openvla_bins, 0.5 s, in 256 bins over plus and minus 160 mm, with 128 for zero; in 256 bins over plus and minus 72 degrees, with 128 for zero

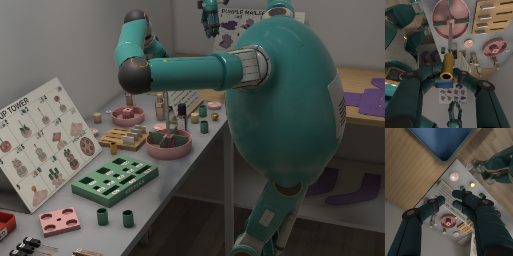R 69 -373 2219, 5 91 42, 42 37 -83, 13, tips 0 -16 145, 12 14 147, -12 14 147. L -97 -183 1859, 30 58 76, -86 -19 48, 12, tips 0 14 144, 12 -18 146, -12 -14 145. Base. Camera 914, -4 -90 -42

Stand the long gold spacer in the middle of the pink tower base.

128 128 128 128 128 128 25 128 128 128 128 128 128 128 128 128 128 125 134 128 128 127 0 128 128 128 128 128 128 128 128 128 128 128 128
